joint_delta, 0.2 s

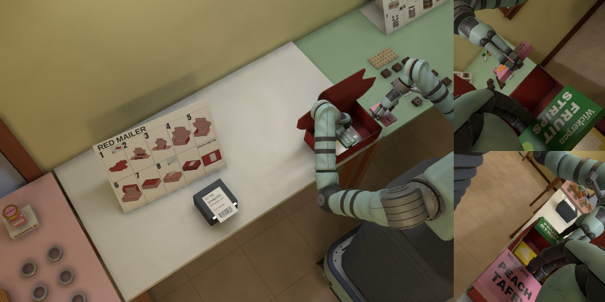R joints 27 19 -10 108 106 -128 -5, 406 -122 911, 0 0 -100, 0 100 0, 47, tips 13 9 105, 18 68 105, 3 68 105. L joints 36 15 -19 94 95 -115 -11, 445 53 898, -1 0 -100, 0 100 0, 45, tips 14 -8 105, 18 -66 105, 3 -65 105. Torso joints 290. Base. Camera -116 890 2404, 42 -26 -87, -54 -84 -1

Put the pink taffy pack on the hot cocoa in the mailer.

R500501499502501500501485t501517498i500489498m500494499 L495480509438453542420485t501481498i500510499m499508498 B500500500
